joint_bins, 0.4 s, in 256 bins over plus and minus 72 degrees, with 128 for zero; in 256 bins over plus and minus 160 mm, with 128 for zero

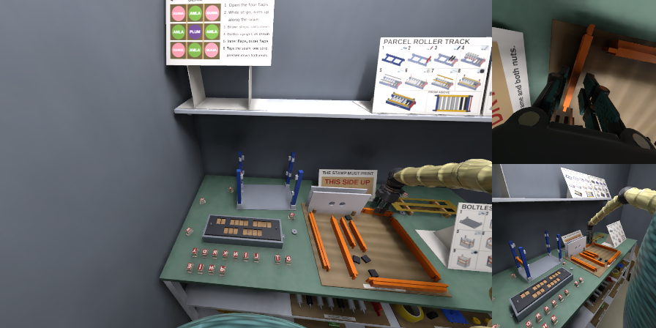R joints 108 44 17 61 141 51 83, 820 -675 61, 0 0 -100, -100 8 0, 29. Torso joints 790. Base. Camera 137 8 805, 81 8 -58, 10 -100 0

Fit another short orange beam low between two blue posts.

125 128 129 126 128 127 128 65 128 128 128 128
